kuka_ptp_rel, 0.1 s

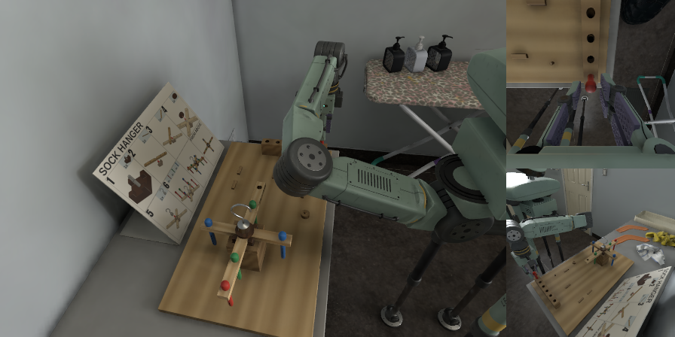R joints -5 112 72 110 -117 -98 82, 466 -346 129, 0 0 -100, -20 -98 0, 31. Torso joints 590. Base. Camera 600 451 757, 9 -71 -70, -100 -4 -9

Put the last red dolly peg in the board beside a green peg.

; hold
